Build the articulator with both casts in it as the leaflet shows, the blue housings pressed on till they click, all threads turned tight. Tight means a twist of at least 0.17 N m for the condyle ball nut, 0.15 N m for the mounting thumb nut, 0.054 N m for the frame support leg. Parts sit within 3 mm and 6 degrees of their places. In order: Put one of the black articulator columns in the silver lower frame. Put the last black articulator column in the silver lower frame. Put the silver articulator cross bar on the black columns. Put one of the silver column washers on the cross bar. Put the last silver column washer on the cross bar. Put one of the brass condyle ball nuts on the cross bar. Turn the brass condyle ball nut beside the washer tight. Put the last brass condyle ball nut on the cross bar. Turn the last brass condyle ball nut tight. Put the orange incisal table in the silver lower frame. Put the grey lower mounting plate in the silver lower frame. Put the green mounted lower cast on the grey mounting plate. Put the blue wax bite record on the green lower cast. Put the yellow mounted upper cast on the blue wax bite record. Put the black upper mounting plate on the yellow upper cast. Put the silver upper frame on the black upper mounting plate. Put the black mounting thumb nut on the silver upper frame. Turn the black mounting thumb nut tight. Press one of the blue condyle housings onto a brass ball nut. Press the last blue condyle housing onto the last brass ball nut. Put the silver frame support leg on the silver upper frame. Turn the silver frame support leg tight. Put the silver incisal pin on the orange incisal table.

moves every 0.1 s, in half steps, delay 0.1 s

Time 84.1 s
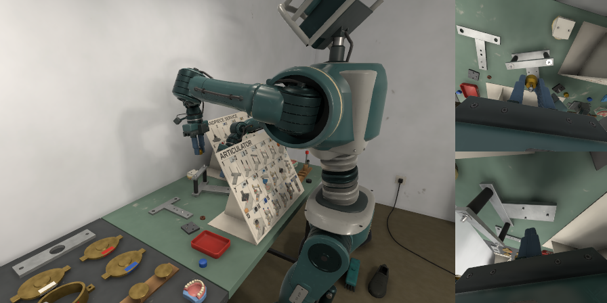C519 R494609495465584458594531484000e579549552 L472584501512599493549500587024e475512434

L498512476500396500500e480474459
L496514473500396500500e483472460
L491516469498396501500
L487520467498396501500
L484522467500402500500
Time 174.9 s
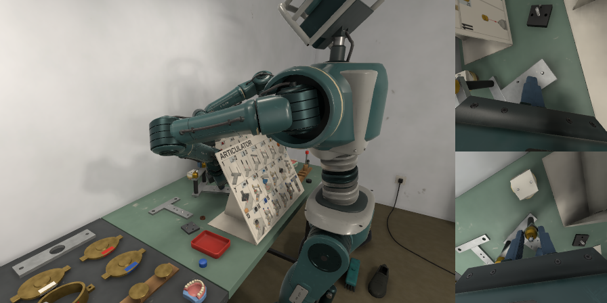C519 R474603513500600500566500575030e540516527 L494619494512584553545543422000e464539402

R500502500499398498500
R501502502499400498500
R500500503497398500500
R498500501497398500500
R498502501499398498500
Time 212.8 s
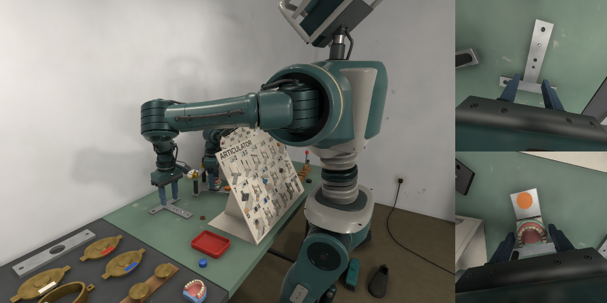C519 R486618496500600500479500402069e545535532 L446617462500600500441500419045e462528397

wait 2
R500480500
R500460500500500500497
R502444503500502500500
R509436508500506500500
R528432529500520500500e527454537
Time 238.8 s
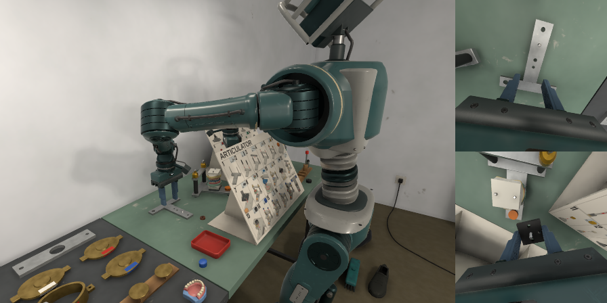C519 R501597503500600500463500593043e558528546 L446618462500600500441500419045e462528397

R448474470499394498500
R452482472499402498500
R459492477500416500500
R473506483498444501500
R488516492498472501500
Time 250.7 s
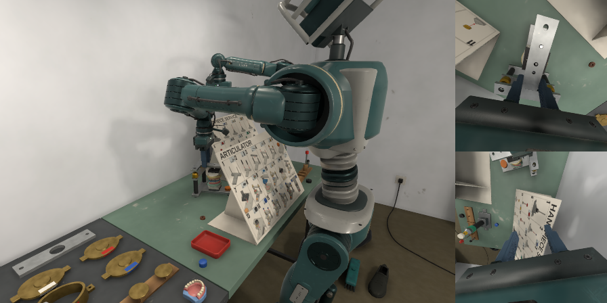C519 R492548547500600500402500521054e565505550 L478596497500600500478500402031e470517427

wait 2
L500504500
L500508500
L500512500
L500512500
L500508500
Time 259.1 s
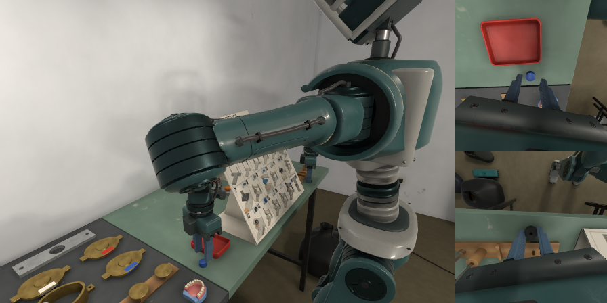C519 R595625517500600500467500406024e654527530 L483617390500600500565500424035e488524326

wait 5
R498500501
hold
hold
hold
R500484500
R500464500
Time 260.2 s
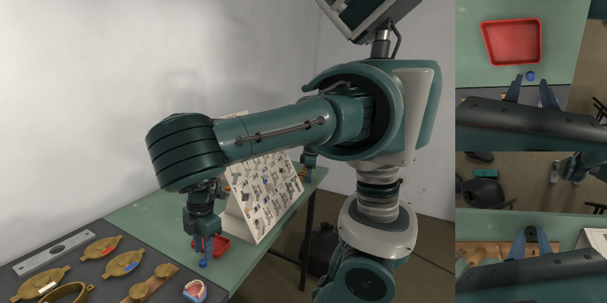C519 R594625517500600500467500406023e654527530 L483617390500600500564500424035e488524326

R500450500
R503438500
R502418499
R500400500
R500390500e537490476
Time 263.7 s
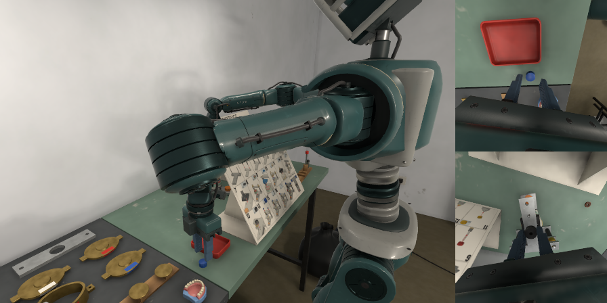C519 R488589495500600500486500401023e560526511 L483617390500600500565500424035e488524326

hold
hold
Re500486500
Re496468498
Re495460497
Re495460494 Le500502500
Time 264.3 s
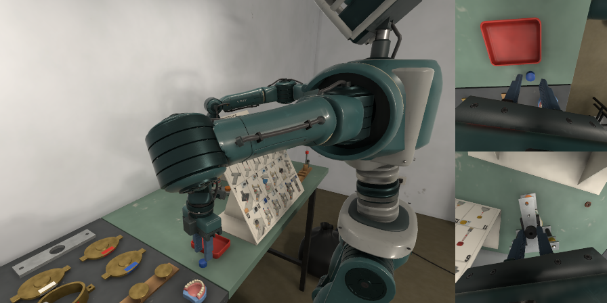C519 R488589495500600500486500401023e560523511 L483617390500600500565500424035e488524326

Re495458491
Re492458486
Re492458483
R500500500e492466483
R501500502e496476488
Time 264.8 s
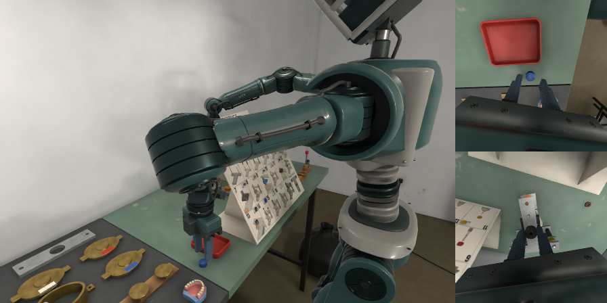C519 R488589495500600500486500401023e558510507 L483617390500600500565500424035e488524326

hold
hold
hold
R494512502
R491522505e494530499
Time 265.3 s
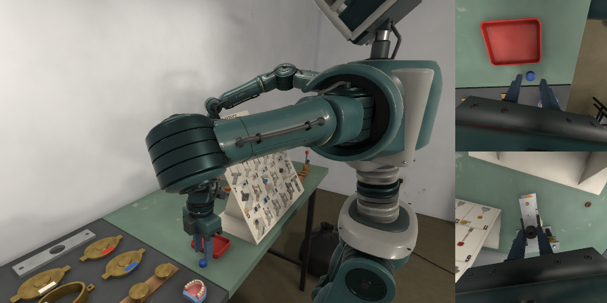C519 R488590495500600500486500401023e557509506 L483617390500600500564500424035e488524326

R492522503e494528499
R497518502e497518500
R500520500
R500520500
R500512500
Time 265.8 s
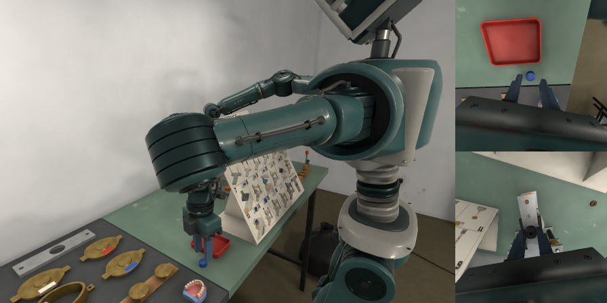C519 R487595496500600500486500401023e556514506 L483617390500600500565500424035e488524326

hold
R500506500
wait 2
R500510500
R500512500500508500500
R500512500503546500500
R500512500503588500500
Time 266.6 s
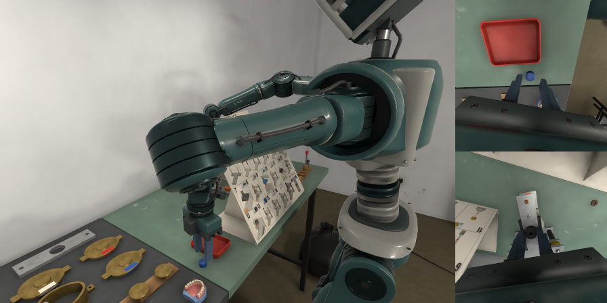C519 R487596496500600500483500401023e556515505 L484617390500600500564500424035e488524326

R500512500500606500500
R500512500500612500500
R502512499501612502500e494490492
R502512499501612502500e496494495
R500512500500612500500e500506500
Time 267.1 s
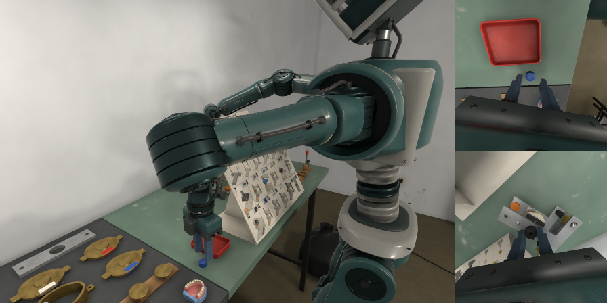C519 R487596496500600500410500457023e555513504 L484617390500600500564500424035e488524326

R500512500500612500500
R499512498501612502500
R499512498501610502500e498508501
R499512498501610502500
R500512500501612502500
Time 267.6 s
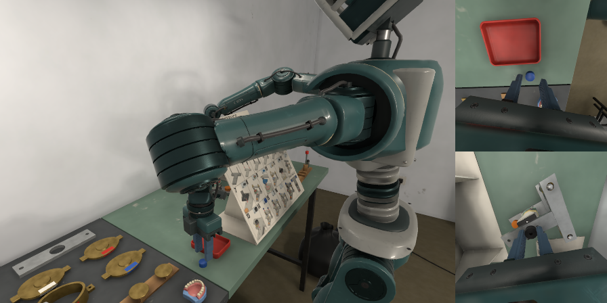C519 R487596496500600500418500557023e555513504 L484617390500600500565500424035e488524326

R498512501501612502500e500508503
R498512501503610500500
R498512501503610500500e500508500
R498512501503612500500e500508500
R498512501503612500500
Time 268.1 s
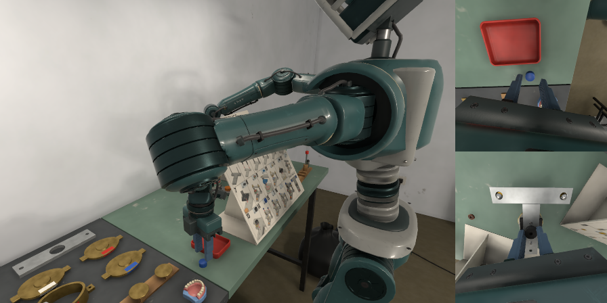C519 R487596496500600500509500600023e555513504 L484617390500600500564500424035e488524326

R498512501503610500500
R500512503503612500500e501506502
R500512503503612500500
R500512503503612500500e500506500
R500512503503612500500e501508502
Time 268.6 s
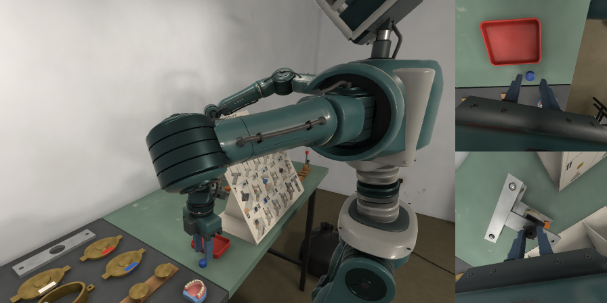C519 R487596496500600500591500541023e555513504 L484617390500600500565500424035e488524326

R501512502501612502500e497502500
R501512502501612502500e497504500
R501512502502612499500e499508498
R501512502500604500500 L498500501
R501512502500566500500
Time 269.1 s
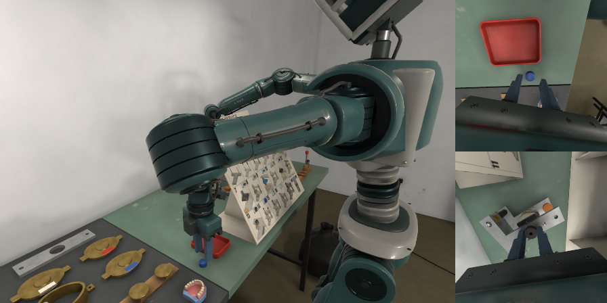C519 R487596496500600500574500433023e555513504 L484617390500600500565500424035e488524326

hold
R501512502502504499500
hold
hold
R501506502
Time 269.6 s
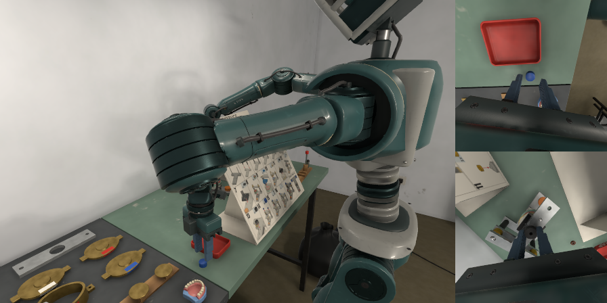C519 R486596496500600500560500420023e555512504 L483617390500600500565500424035e488524326

R501502502500500500510
R501500502500500500507
hold
hold
R500500500500498500500
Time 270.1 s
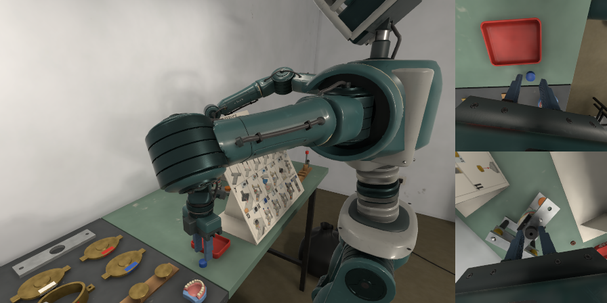C519 R487596496500600500560500420030e555512504 L483617390500600500564500424035e488524326

R500498500500484500500
R500496500500466500500
R500496500499436498500
R500500500499410498500
R500502500499398498500
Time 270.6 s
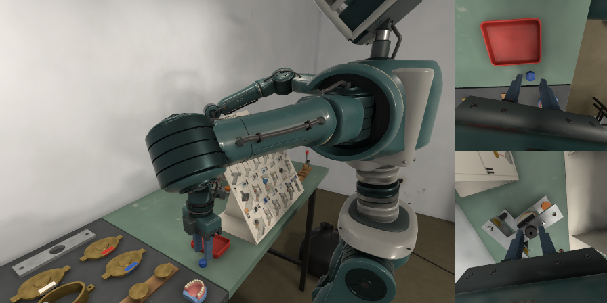C519 R487595496500600500585500447030e556513504 L483617390500600500565500424035e488524326

R500500500499394498500
R498500501498396501500
R500500500498396501500
R502502499499396498500
R500500500499396498500
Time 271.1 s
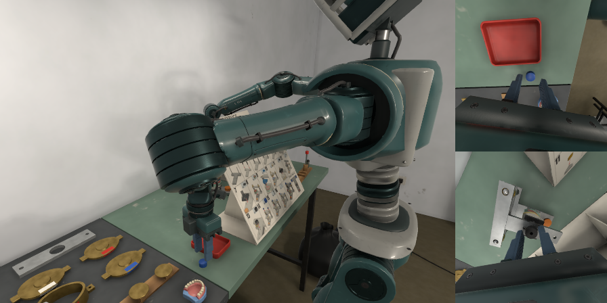C519 R487595496500600500590500544030e557516506 L483617390500600500565500424035e488524326

R499500498498396501500
R500500500500396500500
R500500500499396498500
R498500501499396498500
R500500500497396500500
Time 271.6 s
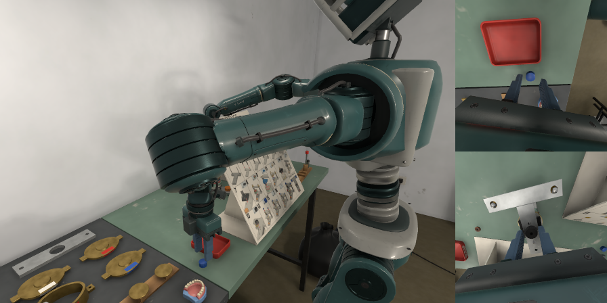C519 R487595496500600500512500599030e557518507 L483617390500600500565500424035e488524326

R500500500497394500500e500500500
R500502500500396500500
R500500500500396500500
R500500500497396500500
R500500500497394500500
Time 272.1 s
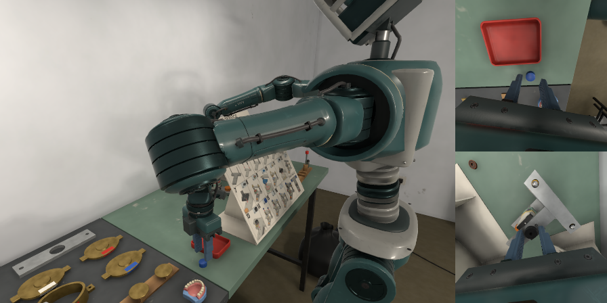C519 R487595496500600500423500564030e557519507 L483617390500600500564500424035e488524326

R500500500499396498500
R500500500499396498500
R500500500500394500500
R500500500500394500500
R500500500499396498500
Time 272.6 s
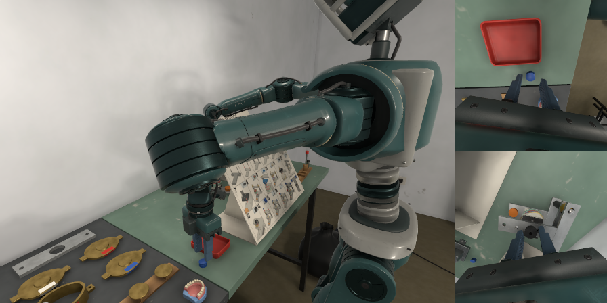C519 R487595496500600500409500459030e558522508 L483617390500600500565500424035e488524326

R500502500499396498500
R500500500497396500500
R500500500497402500500
R500502500500424500500
R500504500500452500500
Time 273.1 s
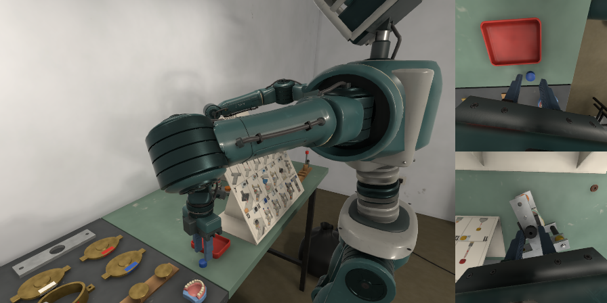C519 R487596496500600500471500404030e558523509 L483617390500600500565500424035e488524326

R500504500500478500500
hold
hold
R500500500500500500470
hold
hold
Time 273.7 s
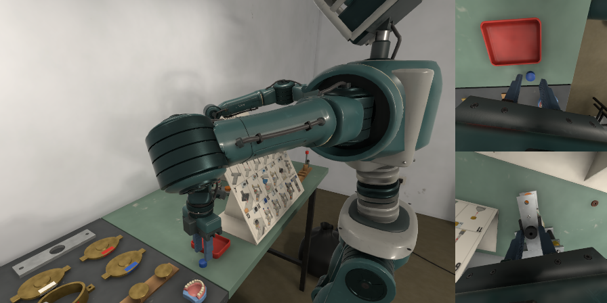C519 R487596496500600500486500401025e558524509 L483617390500600500565500424035e488524326

hold
hold
R500506500
R500510500500508500500e493498495
R500512500500544500500
R500512500500582500500
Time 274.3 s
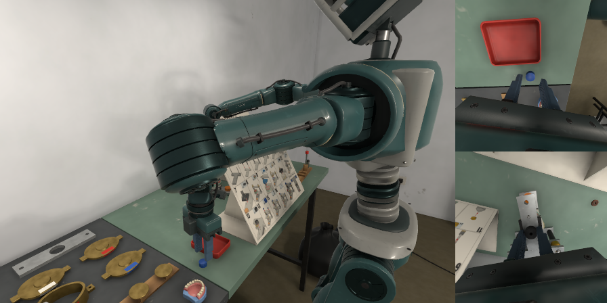C519 R487596496500600500484500401023e558523508 L483617390500600500564500424035e488524326

R500512500500600500500
R500512500502602499500
R500512500503602500500
R500512500501604502500
R500512500501604502500
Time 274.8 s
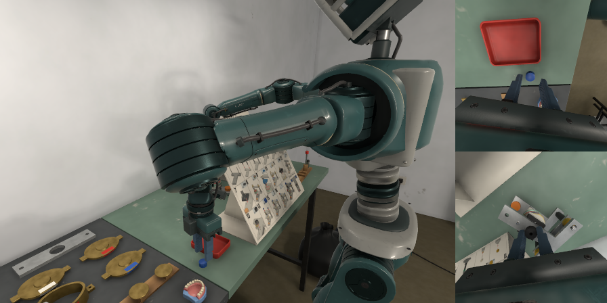C519 R487596496500600500413500451023e558522508 L484617390500600500564500424035e488524326

R500512500500604500500
R499512498501602502500
R499512498503602500500e499492496
R499512498501604502500
R500512500501604502500
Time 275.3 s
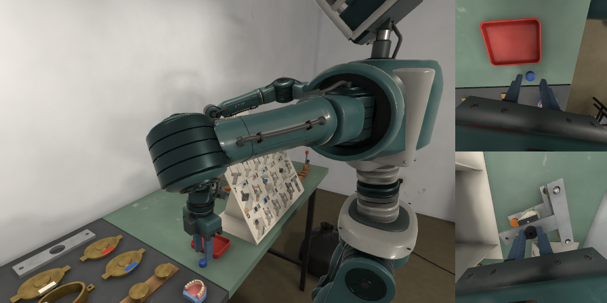C519 R487596496500600500410500545023e557521507 L484617390500600500564500424035e488524326

R500512500501604502500
R500512500503604500500
R498512501502602499500
R498512501502602499500
R498512501503604500500
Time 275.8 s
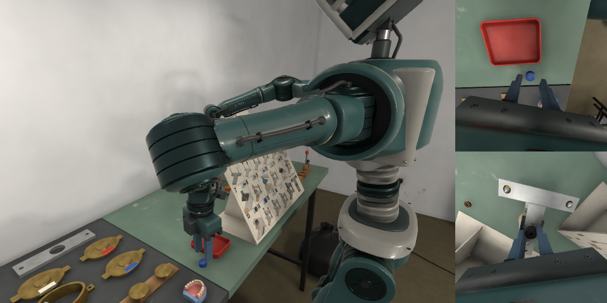C519 R487596496500600499487501599023e557520507 L484617390500600500565500424035e488524326

R498512501503604500500
R498512501503604500500
R498512501503604500500e497490492
R498512501503602500500
R498512501503602500500
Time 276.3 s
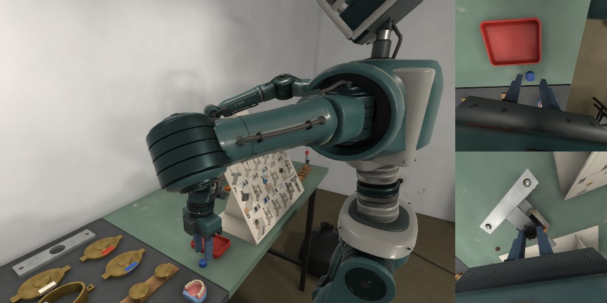C519 R487596496500600499576500565023e557517506 L484617390500600500564500424035e488524326

R500512503502602499500
R500512503502604499500
R500512503503604500500
R501512502503602500500
R501512502502602499500
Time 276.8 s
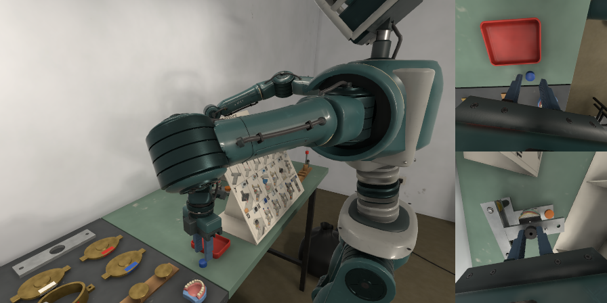C519 R487596496500600500593500464023e556515505 L483617390500600500565500424035e488524326

R501512502502596499500
R501512502502562499500
hold
hold
hold
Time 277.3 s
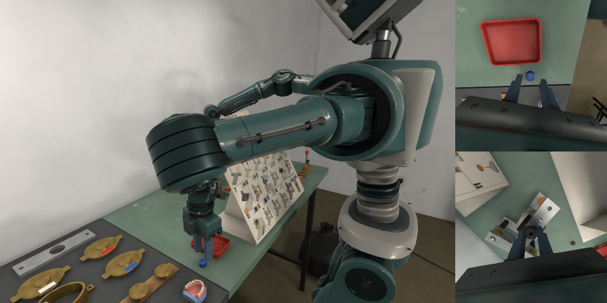C519 R486596496500600500560500420023e555514504 L483617390500600500565500424035e488524326

R501506502
R501500502500500500510
R501500502500500500507
hold
hold
R500500500500498500500
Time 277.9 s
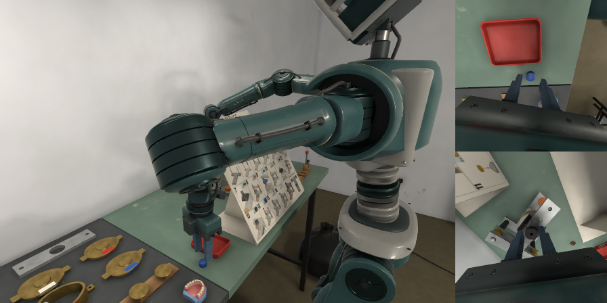C519 R487596496500600500560500420030e556514505 L483617390500600500564500424035e488524326

R500498500500486500500
R500496500500466500500
R500496500500436500500
R500500500499410498500
R500502500499396498500
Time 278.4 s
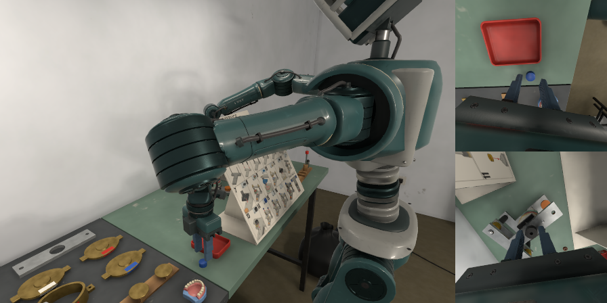C519 R487596496500600500580500440030e556514505 L483617390500600500565500424035e488524326

R500500500497394500500
R500500500500396500500
R500500500500396500500
R499500498497396500500e500502500
R500500500497396500500
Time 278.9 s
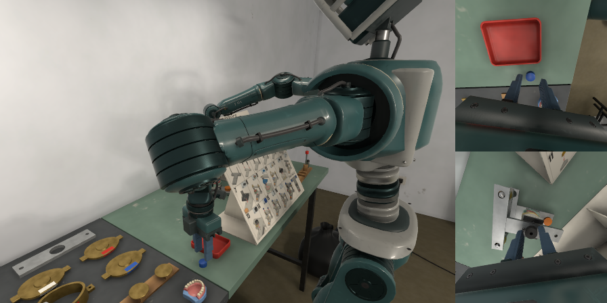C519 R487596496500600500594500535030e557517506 L483617390500600500565500424035e488524326

R500500500500396500500
R500502500500396500500
R500500500499396498500
R501500502499396498500
R500500500497396500500
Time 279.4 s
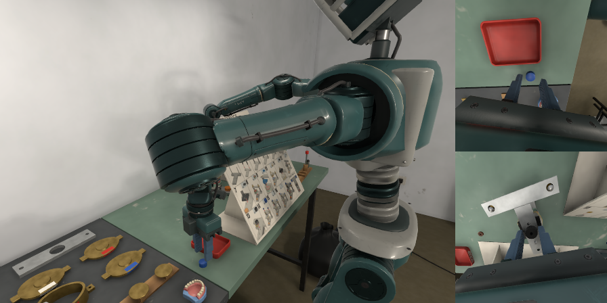C519 R487596496500600500522500598030e557518507 L483617390500600500565500424035e488524326

R500500500497396500500
R500500500500396500500
R500502500500396500500
R499500498497394500500
R498500501497396500500
